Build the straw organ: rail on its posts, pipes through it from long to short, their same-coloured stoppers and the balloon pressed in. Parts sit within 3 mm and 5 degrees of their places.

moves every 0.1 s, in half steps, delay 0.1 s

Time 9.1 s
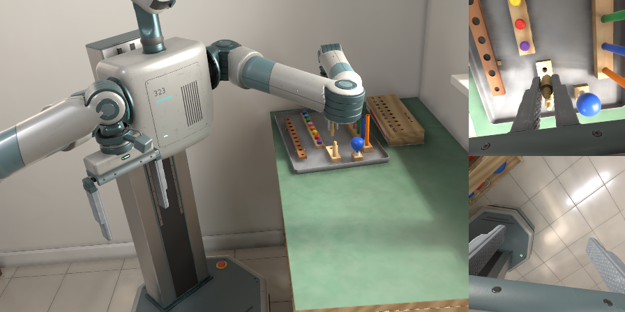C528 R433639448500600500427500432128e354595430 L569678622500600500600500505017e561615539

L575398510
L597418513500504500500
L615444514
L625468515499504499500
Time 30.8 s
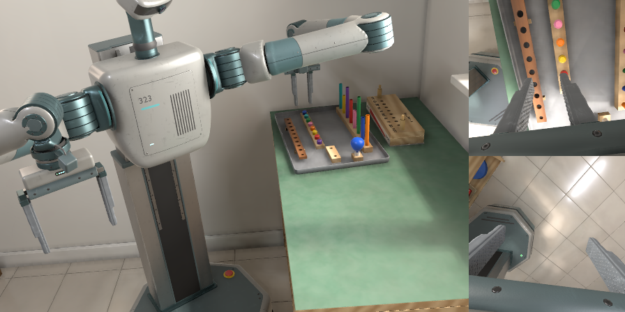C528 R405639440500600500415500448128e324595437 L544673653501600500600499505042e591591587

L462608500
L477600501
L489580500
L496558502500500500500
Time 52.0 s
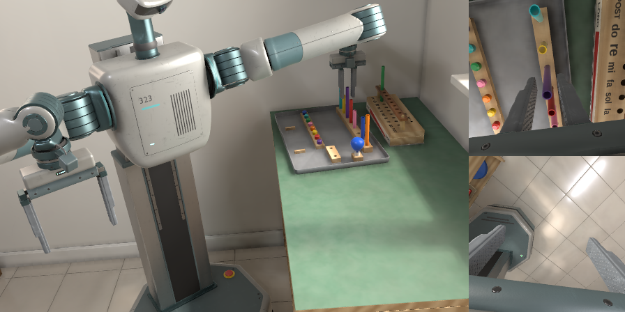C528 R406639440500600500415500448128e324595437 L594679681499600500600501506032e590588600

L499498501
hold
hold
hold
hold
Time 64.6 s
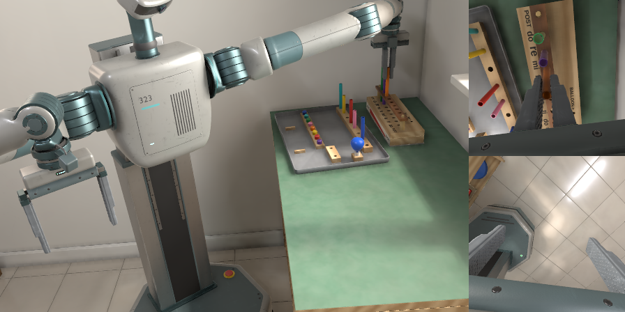C528 R406639440500600500415500448128e324595437 L633666680499600500600501498012e589589609

L499548501
L499544501
L496530502
hold
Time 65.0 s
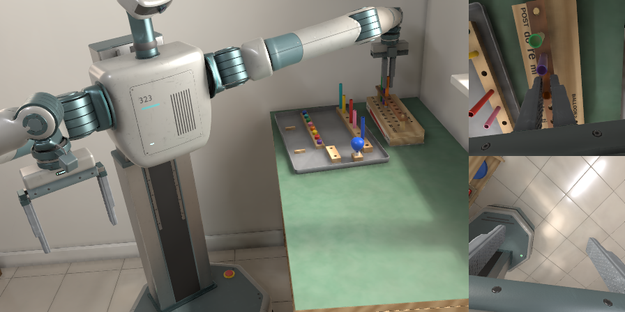C528 R406639440500600500415500448128e324595437 L633675680499600500600501498012e589592610

hold
hold
L497500500500500500500
hold
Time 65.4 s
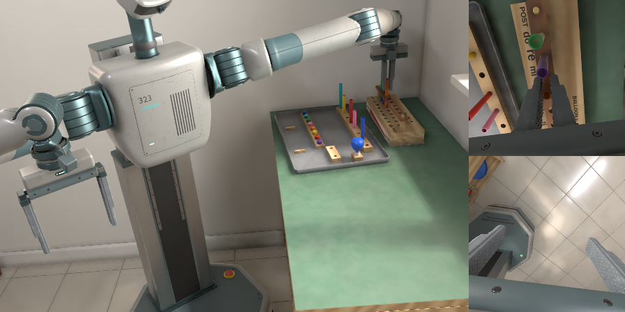C528 R405639440500600500415500448128e324595437 L633675680500600500600500498012e589592609

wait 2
L499500501500500500520
L499494501
L499478501
L497456500
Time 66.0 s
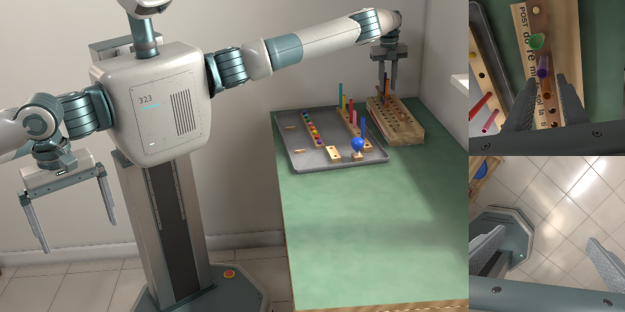C528 R406639440500600500415500448128e324595437 L633675680500600500600500498032e589592609

L497436500
L497424500500496500500
L492426503500484500500
L485436508500470500495
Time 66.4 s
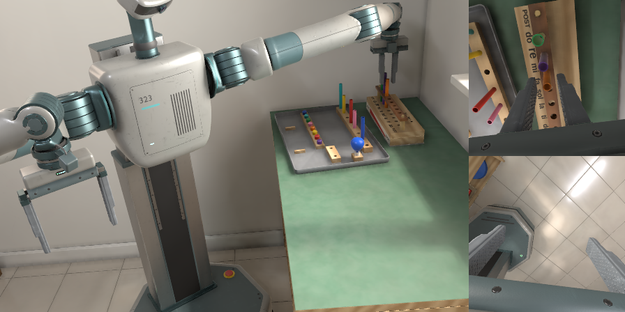C528 R405639440500600500415500448128e324595437 L633665680500600500600500499032e589588608

L475452515500460500500
L467462521500454500500
L460472526499454501500
L456478527500454500500
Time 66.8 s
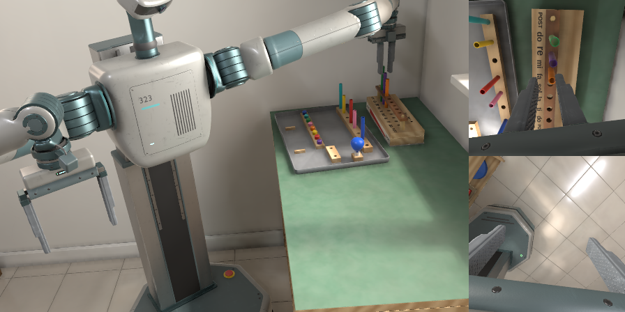C528 R406639440500600500415500448128e324595437 L629657682500600500597500522027e589585608

L453484530500454500500
L452490531500454500500
L452492531500454500500
L452496531500456500500
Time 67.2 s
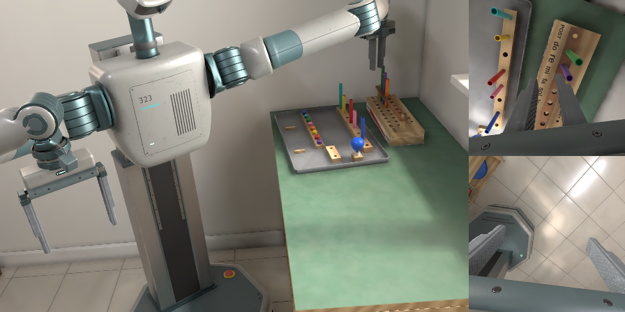C528 R406639440500600500415500448128e324595437 L622655687500600500588500548027e588585610

L452496529500456500500
L452500529500456500500
L450500530500454500500
L452502531500454500500
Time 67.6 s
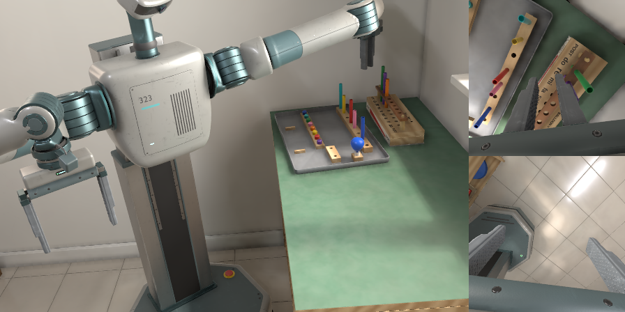C528 R406639440500600500415500448128e324595437 L614655692500600500572500569027e588586612

L452502531500454500500
L453504530500454500500
L452506529500454500500
L452510529499454501500
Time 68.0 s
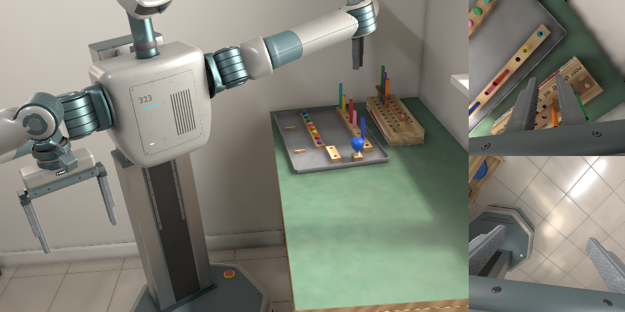C528 R406639440500600500415500448128e324595437 L606655697500600500550500587027e587587615

L453512530499456501500
L454516529500456500500
L457522528500456500500
L460528526500454500500
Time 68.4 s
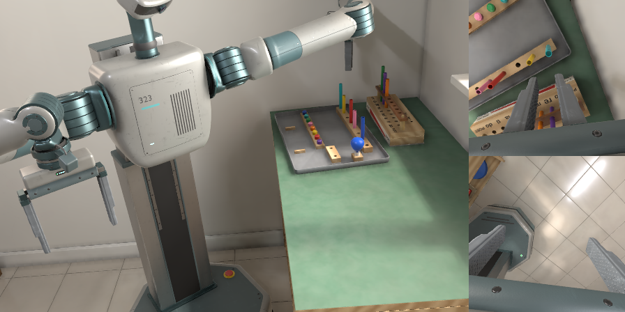C528 R406639440500600500415500448128e324595437 L598658702500600500525500597027e587589619

L468536520500454500500
L475542515500456500500
L485544508500470500500
L492542503500484500500
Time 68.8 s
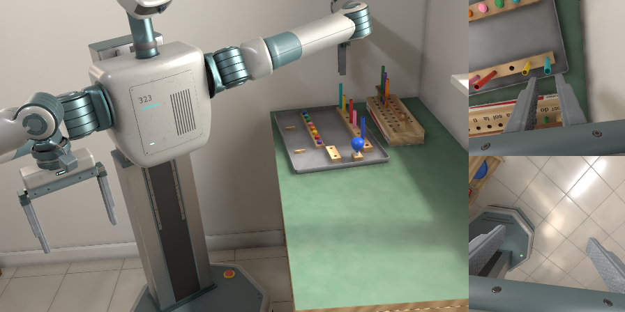C528 R406639440500600500415500448128e324595437 L594665706500600499499501600027e586591622

L496528502
hold
hold
hold
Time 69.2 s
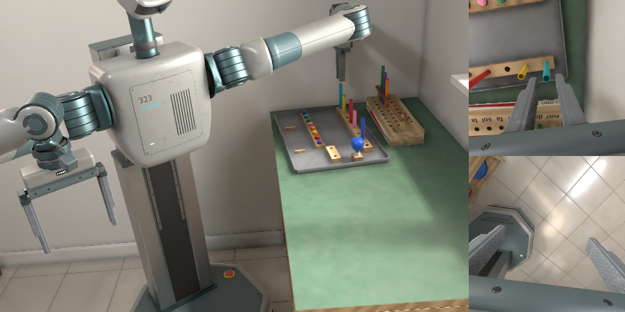C528 R406639440500600500415500448128e324595437 L593669706500600500495500600027e586592623

L497498500
hold
L497508500
L497524500
L496542502
L496556502
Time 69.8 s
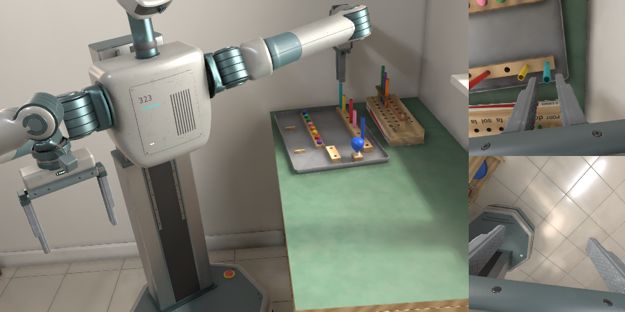C528 R406639440500600500415500448128e324595437 L593672706500600500495500600027e586592623

L497560500
L497556500
L497542500
L497524500
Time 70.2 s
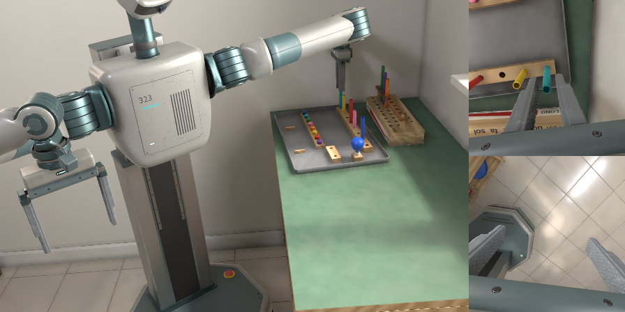C528 R406639440500600500415500448128e324595437 L593682706500600500495500600027e586594625

hold
hold
L497498500500498500473
hold
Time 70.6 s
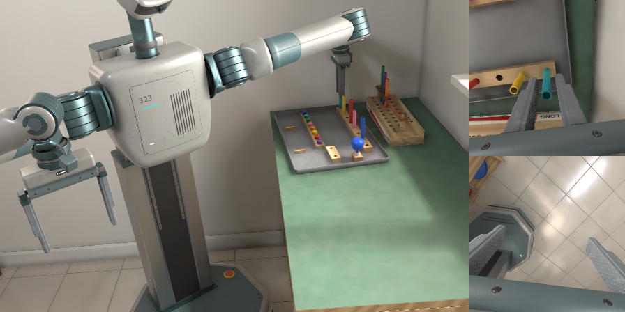C528 R406639440500600500415500448128e324595437 L593684706500600500495500600027e585594625

hold
hold
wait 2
L499478501
L499458501500502500500
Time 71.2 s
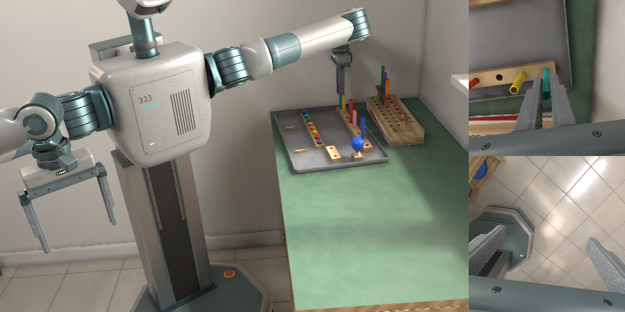C528 R406639440500600500415500448128e324595437 L593684706500600500494500600012e586594625

L499436499500514500500
L500426497500526500500
L504420496500538500500
L510420493500542500500
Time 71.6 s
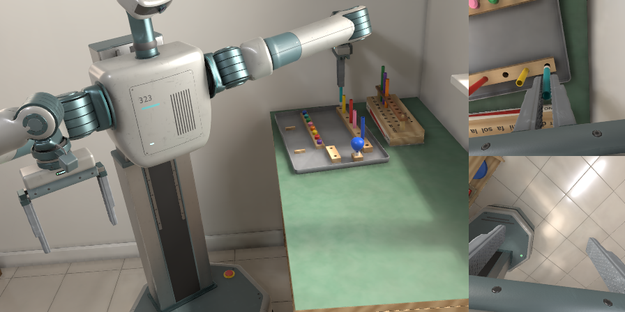C528 R406639440500600500415500448128e324595437 L593672705500600500506500600012e586592622

L515420487500546500500
L521422481500546500500e506490476
L525426476500546500500e505484477
L530430473499546499500e503482473
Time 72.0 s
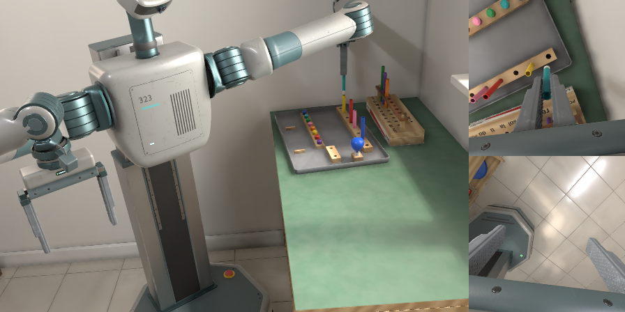C528 R406639440500600500415500448128e324595437 L597659702499600500533500594012e587589619

L536436468499546499500e503478473
L541440465499546499500
L545446460500546500500
L548450457500548500500
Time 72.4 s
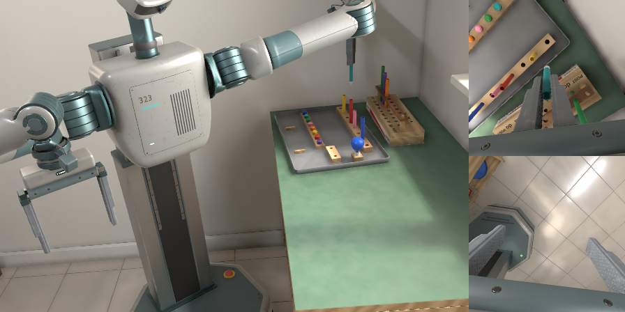C528 R406639440500600500415500448128e324595437 L604649696500600500558500582012e587586614

L549456456500548500500
L551460454499546499500
L552464453499546499500
L555466453499546499500
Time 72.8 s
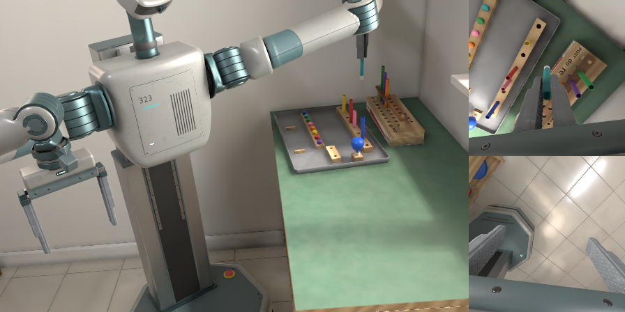C528 R406639440500600500415500448128e324595437 L613642688500600500578500563012e588582609

L556472451500546500500
L558478450500546500500
L558488447499546499500
L558500450499546499500
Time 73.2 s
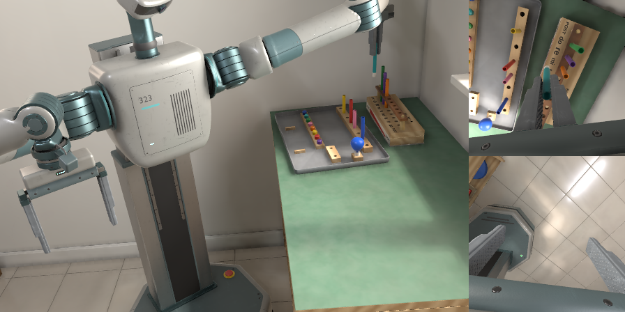C528 R406639440500600500415500448128e324595437 L623638680499600500592501539012e588580604

L552520453500546497500
L544538462500546497500
L532556472500546497500
L519564482500542500500
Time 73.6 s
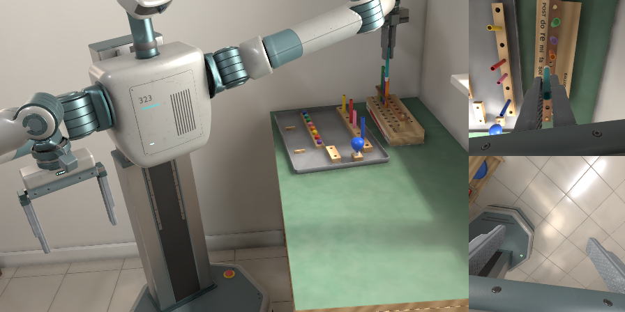C528 R406639440500600500415500448128e324595437 L632644673500600500599500512012e589581600

L507562493500530500500
L501552499500516500500
L497532500
hold
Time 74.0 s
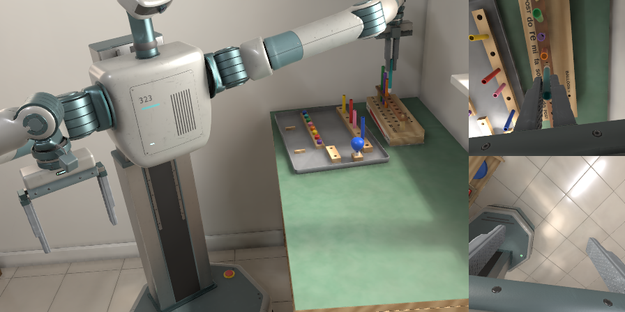C528 R406639440500600500415500448128e324595437 L633654672500600500600500498012e590585599

hold
hold
hold
L497508500
L497520500
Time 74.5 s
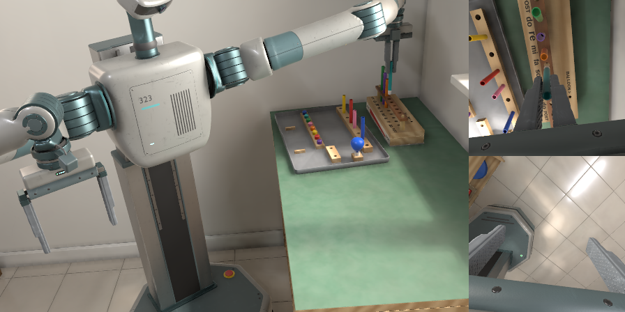C528 R405639440500600500415500448128e324595437 L633655671500600500600500498012e590585599

L496528502
L497528503
L499532501
L497538500
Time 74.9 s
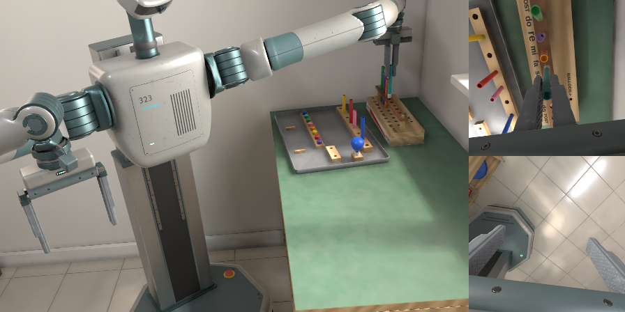C528 R406639440500600500415500448128e324595437 L633659672500600500600500499012e590587599

L497544500
L497550500
L499552501
L497552500
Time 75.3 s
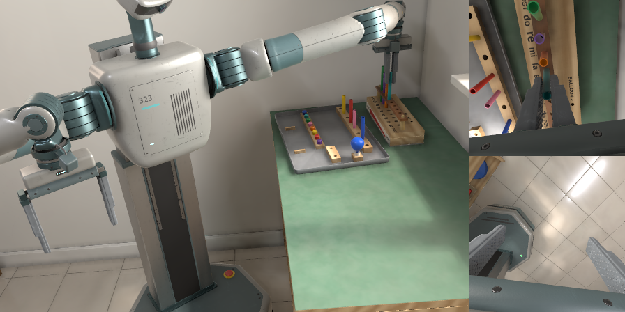C528 R406639440500600500415500448128e324595437 L633668671500600500600500498012e591590600

L496548502
L497542500
L497528500
hold
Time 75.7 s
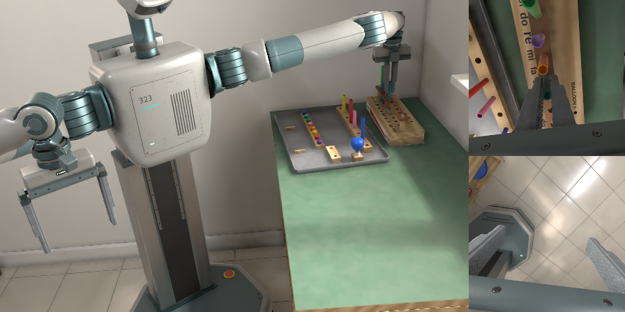C528 R406639440500600500415500448128e324595437 L633676672500600500600500499012e591593600

hold
L497502500500502500500
hold
hold
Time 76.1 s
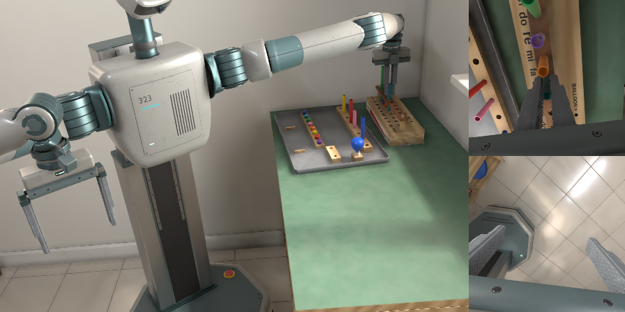C528 R405639440500600500415500448128e324595437 L633677671500600500600500498012e591593600

hold
L499500501500500500520
L499496501
L499478501
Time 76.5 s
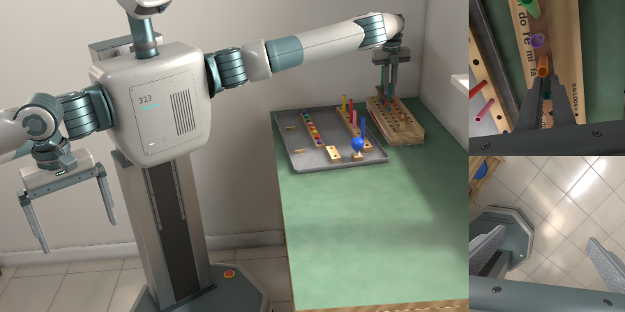C528 R405639440500600500415500448128e324595437 L633677671500600500600500498032e591593600

L497456500
L496432499
L489418500500498500500
L459422497500496500500e498470470
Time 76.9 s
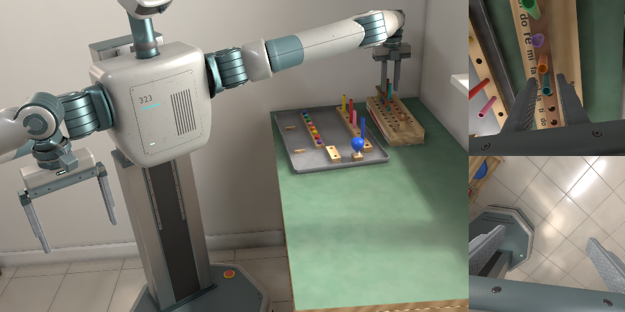C528 R406639440500600500415500448128e324595437 L633670671500600500600500498032e591590599

L421440494500494500500
L389466490500494500500
L375488490499494501500
L377506492499494501500
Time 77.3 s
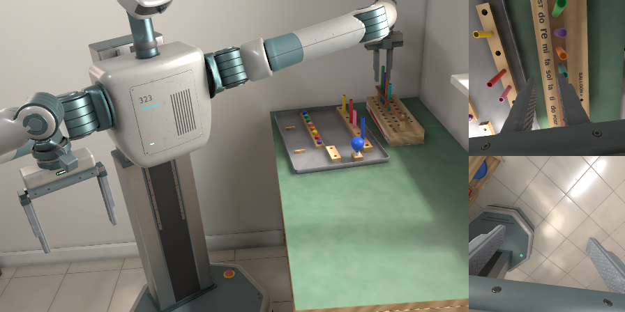C528 R406639440500600500415500448128e324595437 L620661670501600500600499501032e590584590

L387516493499494501500
L403522492
L421526494500496503500
L439532495
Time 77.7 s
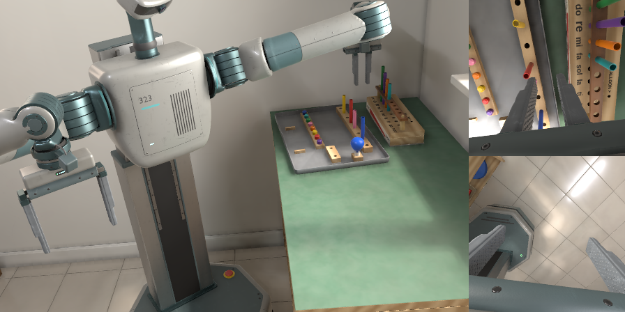C528 R405639440500600500415500448128e324595437 L602663669501600500600499504032e590583586

L457538499500496503500
L476542499
L489540500
L494528500
